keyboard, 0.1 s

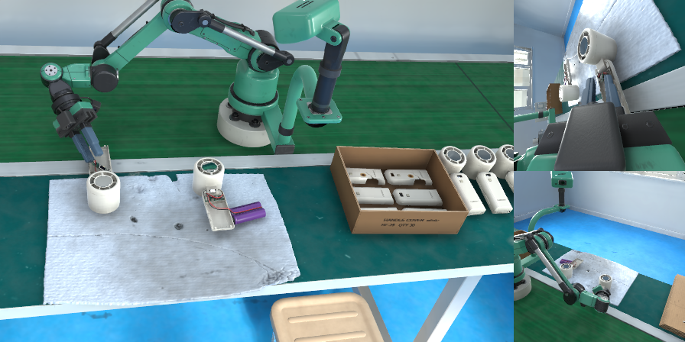R -202 773 888, 57 46 -68, -67 74 -6, 14. Camera 833, 10 65 75, 99 -15 0

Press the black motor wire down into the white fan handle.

> d1 r2 i2 q1 j5 z6
